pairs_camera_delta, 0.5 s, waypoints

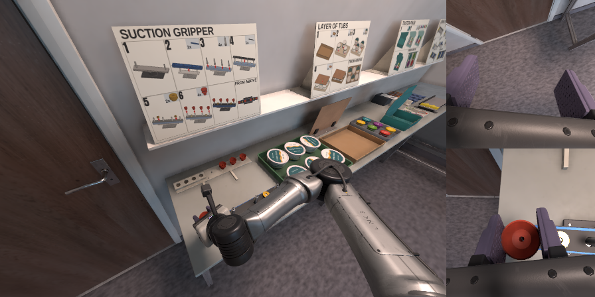R -60 217 472, -47 14 87, 77 -42 48, 38. L -472 296 67, -21 20 96, 97 12 19, 94. Base. Head -24 42. Camera 636, 0 -75 -67

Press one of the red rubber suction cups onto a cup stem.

R: position x=+0 y=+8 z=+8 grip=-37 | L: position x=+0 y=+0 z=+0 | base forward=+0 left=+0 turn_left=+0.0 | head pan=+0.1 tilt=+0.0
